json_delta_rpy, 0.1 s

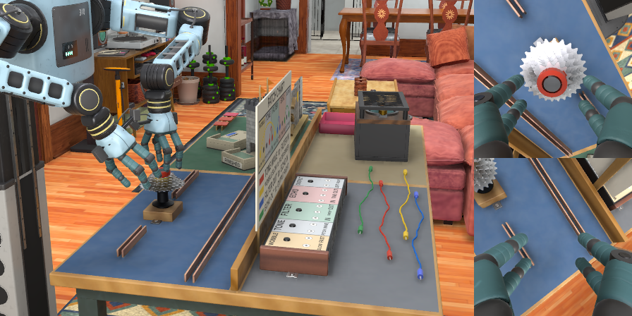R 373 -242 1009, 41 34 -85, 83 -54 18, 61, tips 19 -39 131, 19 39 131, -19 39 131, -19 -38 131. L 334 13 965, 3 -1 -100, -79 61 -3, 72, tips 18 45 131, 19 -43 131, -19 -44 131, -19 44 131. Base. Camera 909 -1579 1482, -22 93 -29, 97 23 -1

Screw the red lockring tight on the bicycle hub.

{"left": {"position": {"x": 6.7, "y": 13.1, "z": 1.9}, "rotation": {"roll": -1.3, "pitch": -2.0, "yaw": 3.0}, "grip": 0.63, "thumb": {"thumb_x": -0.1, "thumb_y": -1.1, "thumb_z": 0.3}, "index": {"index_x": 0.0, "index_y": 0.9, "index_z": -0.1}}}
